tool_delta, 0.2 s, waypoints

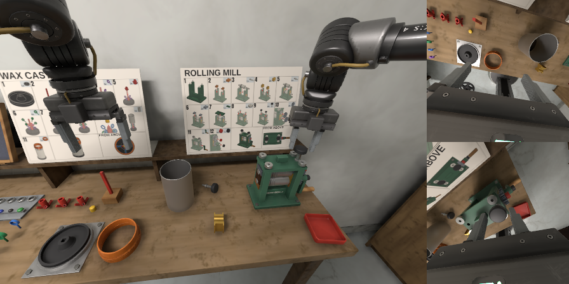R 279 272 424, 0 100 0, 97 0 -25, 48. L -268 204 322, 0 100 0, 100 0 10, 110. Base. Camera 497, 0 52 85, 100 0 0

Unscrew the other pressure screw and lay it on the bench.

R500500509499500499478 L500499500 B500500500
